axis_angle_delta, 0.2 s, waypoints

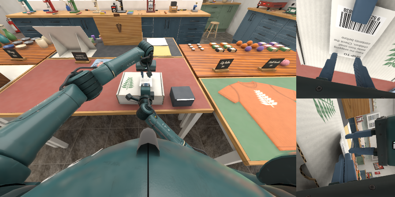R 559 12 104, 99 -1 -14, 14 -2 99, 0. L 650 12 111, 34 0 -94, 1 100 1, 36. Base. Head 0 49. Camera 108 0 501, 66 0 -75, 0 -100 0

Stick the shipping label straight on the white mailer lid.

right position: 0.0 0.1 -0.1; rotation: -0.12 0.92 0.37 0.1; gripper: 0.0
left position: 0.0 0.0 -0.1; rotation: 0.19 -0.97 0.13 0.1
